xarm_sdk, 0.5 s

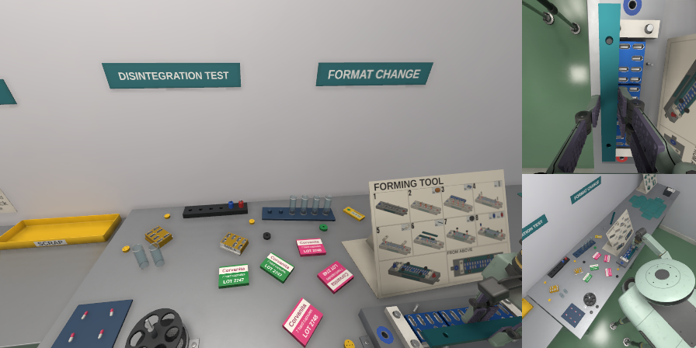R 501 -362 116, 0 0 -100, 96 27 0, 24. Base. Camera 246 15 541, 86 14 -49, 16 -99 0
arm.set_servo_cartesian([501.2, -362.2, 116.1, 179.9, -0.2, 105.9])
arm.set_gripper_position(167)
base.move(0.0, 0.0, 0.0)

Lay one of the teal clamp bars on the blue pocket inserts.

arm.set_servo_cartesian([506.2, -375.9, 101.6, 179.9, -0.2, 105.4])
arm.set_gripper_position(126)
base.move(0.0, 0.2, 0.0)
